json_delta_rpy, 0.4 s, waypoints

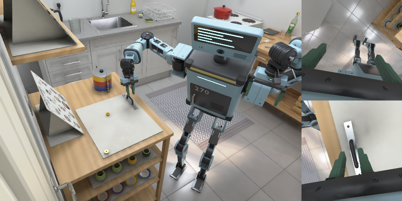R 278 -482 94, 10 22 -97, 91 -41 0, 28. L 341 265 435, 0 0 -100, 0 -100 0, 110. Base. Camera 1240 226 970, -69 -39 -62, -53 84 6

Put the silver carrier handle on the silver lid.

{"right": {"position": {"x": -0.1, "y": -0.5, "z": -46.3}, "rotation": {"roll": 0.0, "pitch": 0.0, "yaw": 0.8}}, "left": {"position": {"x": -0.1, "y": 0.1, "z": 0.0}}, "base": {"forward": -0.1, "left": -0.2, "turn_left": 0.0}}
